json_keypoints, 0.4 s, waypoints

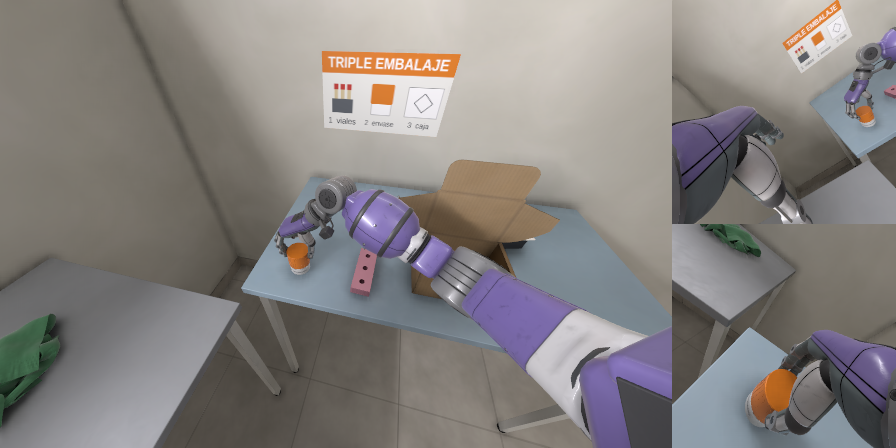R 549 -41 67, 0 -1 -100, 49 87 0, 50, tips 15 14 124, 24 78 125, 7 80 125, -10 43 56. L 388 347 353, 22 -12 -97, -84 48 -26, 96, tips 15 12 123, 21 -106 124, 4 -106 125, -13 -107 122. Base. Camera 138 -24 530, 71 -22 -67, -29 -96 0
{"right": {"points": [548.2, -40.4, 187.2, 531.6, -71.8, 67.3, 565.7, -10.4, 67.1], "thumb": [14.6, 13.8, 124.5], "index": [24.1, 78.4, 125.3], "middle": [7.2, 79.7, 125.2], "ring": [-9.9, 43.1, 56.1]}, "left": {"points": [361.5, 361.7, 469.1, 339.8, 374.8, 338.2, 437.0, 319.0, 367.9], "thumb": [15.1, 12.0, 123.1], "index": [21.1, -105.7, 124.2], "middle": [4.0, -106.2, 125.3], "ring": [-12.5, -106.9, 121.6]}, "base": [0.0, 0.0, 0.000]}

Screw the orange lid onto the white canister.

{"right": {"points": [547.8, -41.7, 181.2, 521.1, -47.0, 61.1, 575.6, -36.8, 61.4], "thumb": [19.4, 57.9, 110.5], "index": [21.4, 55.7, 120.3], "middle": [6.3, 57.6, 119.2]}, "left": {"points": [362.4, 361.7, 469.2, 340.6, 374.9, 338.3, 437.9, 319.0, 368.0]}, "base": [0.3, 0.0, 0.000]}
